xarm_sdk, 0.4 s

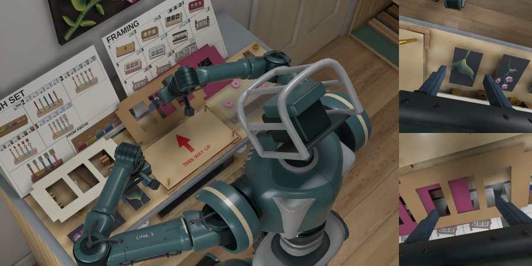R 544 -14 102, 46 0 -89, 1 100 0, 110. L 370 263 57, 1 -1 -100, 1 100 -1, 72. Base. Camera -326 693 1588, 39 -39 -83, -67 -74 3
right.set_servo_cartesian([543.9, -13.7, 102.4, -179.9, 27.1, 179.7])
right.set_gripper_position(847)
left.set_servo_cartesian([369.8, 263.1, 56.7, -179.7, 0.4, 179.6])
left.set_gripper_position(559)
base.move(0.0, 0.0, 0.0)

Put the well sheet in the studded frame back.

right.set_servo_cartesian([545.9, -14.1, 97.2, -180.1, 27.1, 179.7])
left.set_servo_cartesian([370.7, 262.3, 52.3, -179.8, 0.4, 179.7])
